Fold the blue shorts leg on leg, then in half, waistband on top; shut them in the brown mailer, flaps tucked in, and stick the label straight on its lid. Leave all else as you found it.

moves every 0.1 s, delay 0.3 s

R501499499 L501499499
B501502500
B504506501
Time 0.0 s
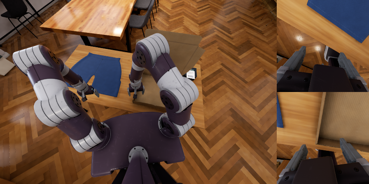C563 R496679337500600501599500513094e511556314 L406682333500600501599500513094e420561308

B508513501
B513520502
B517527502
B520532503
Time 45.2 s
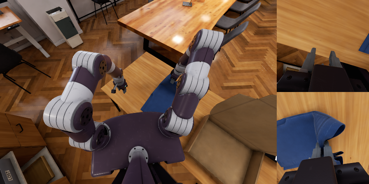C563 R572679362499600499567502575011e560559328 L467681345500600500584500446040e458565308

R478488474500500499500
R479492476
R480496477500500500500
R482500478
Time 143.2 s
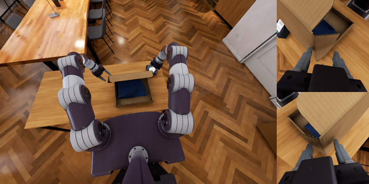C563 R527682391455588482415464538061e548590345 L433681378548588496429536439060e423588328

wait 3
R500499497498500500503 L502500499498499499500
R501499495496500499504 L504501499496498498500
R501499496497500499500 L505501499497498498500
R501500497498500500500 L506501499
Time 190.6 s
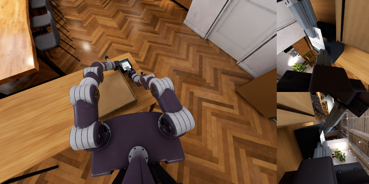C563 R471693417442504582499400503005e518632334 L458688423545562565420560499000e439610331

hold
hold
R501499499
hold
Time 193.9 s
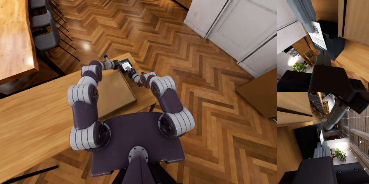C563 R473690414442505582498400505004e518627333 L457683422545562565420560498000e438604330

R502491494 L491491478494504498500
R503488493 L488491472492505498500
R504486492 L487492467491506497500
R504485493 L486492464490507496500
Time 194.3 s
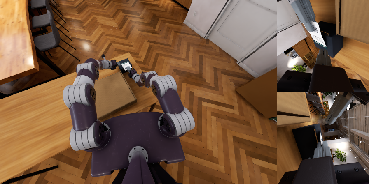C563 R474688413443505582498400505004e518625333 L454680417548564561421561498000e436600328

R504485492501500500500 L486493462489507496500
R505484492 L485493460488508496500
R505484492 L486493460488508496500
R504484492 L486494460488508496500
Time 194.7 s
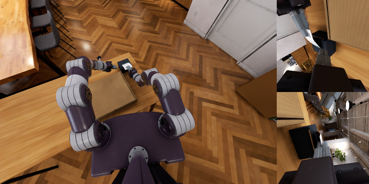C563 R475682410443505582498400505004e519616333 L448677401556569546424564496000e429590325

R504484492 L486494461489508496500
R504485492 L486494464490508496500
R504487493501500500500 L488495467490507496500
R504489494 L490495471491506497500
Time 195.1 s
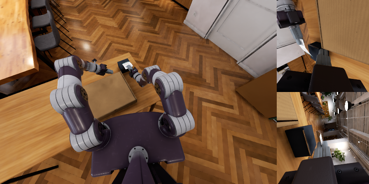C563 R477675407443505582498400504004e520609332 L441674385564572528427568494000e422585322

R503491495 L492496476493505498500
R502493496 L494497483495504498500
R502495497 L496498489496503499500
L499499494
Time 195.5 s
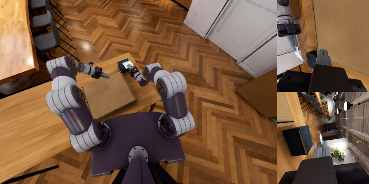C563 R478671404443504582498400504004e520604331 L436673373569571513429570491000e418583320

hold
hold
hold
hold
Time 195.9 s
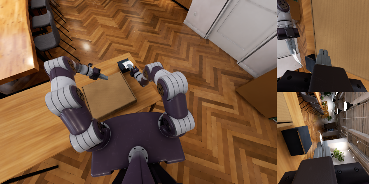C563 R479670404443504582498400504004e520603331 L435672370570571509429570491000e417583320

R501498499
R501498498
hold
R501498498
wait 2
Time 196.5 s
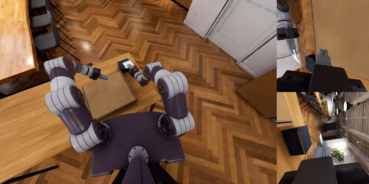C563 R479670403443504582498400504004e520603331 L435672370570571509429570491000e417584320

B499500501
B494502509
R501499499 B483505525
B471508542
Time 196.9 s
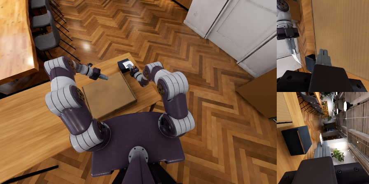C563 R479669403443504582498400504004e520602330 L435672370570571509429570491000e417584320

B462510555
B456511563
B454512566
B456511564
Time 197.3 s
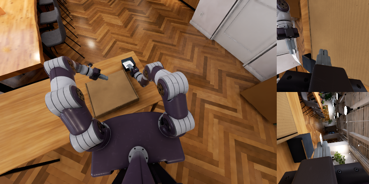C563 R479670402443504582498400504004e518602326 L435673369570571509429570490000e414583313

B462510556
B471508543
L502499501500500500500 B484505525
hold
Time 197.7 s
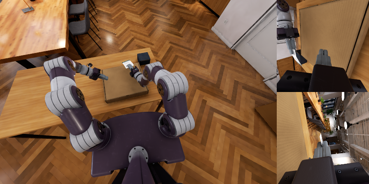C563 R479669404443504582498400503004e519603330 L435672371570571509430570491000e416584317

hold
hold
hold
hold
